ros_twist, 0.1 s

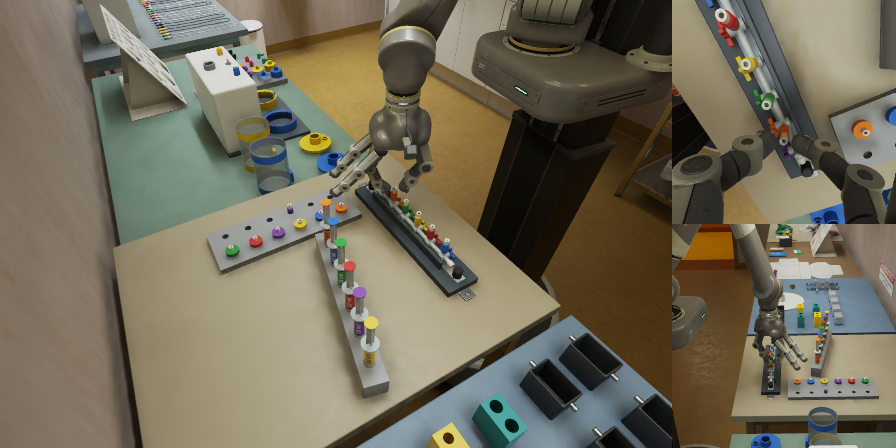R 414 81 93, 0 0 -100, 95 -32 0, 15, tips 0 -21 176, 30 123 159, 0 18 178, -30 123 158. Base. Camera 727 634 599, -22 -68 -70, -94 34 -4

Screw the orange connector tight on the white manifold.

twist: {linear: {x: 0.000, y: 0.000, z: 0.000}, angular: {x: 0.00, y: -0.01, z: 1.97}}
gripper: {position: 0.015}
thumb: {thumb_x: 0.000, thumb_y: 0.000, thumb_z: 0.000}
index: {index_x: 0.000, index_y: 0.011, index_z: -0.010}
middle: {middle_x: 0.000, middle_y: 0.000, middle_z: 0.000}
ring: {ring_x: 0.000, ring_y: 0.000, ring_z: 0.000}
cmd_vel: {linear: {x: 0.000, y: 0.000}, angular: {z: 0.00}}
